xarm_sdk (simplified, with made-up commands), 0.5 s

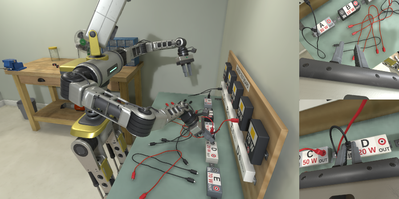R 594 -31 909, 73 0 -69, 0 -100 0, 12. L 452 390 1083, 31 -31 -90, -72 -70 0, 27. Base. Camera 491 -785 1474, -22 87 -44, 97 24 -3
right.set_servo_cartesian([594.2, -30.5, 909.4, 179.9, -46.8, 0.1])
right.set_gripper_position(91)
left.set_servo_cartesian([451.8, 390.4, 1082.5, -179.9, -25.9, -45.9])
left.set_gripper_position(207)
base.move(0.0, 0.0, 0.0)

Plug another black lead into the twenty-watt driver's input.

right.set_servo_cartesian([594.3, -30.2, 885.3, 180.0, -46.7, 0.1])
right.set_gripper_position(0)
left.set_servo_cartesian([452.2, 390.4, 1082.6, -179.9, -25.9, -45.9])
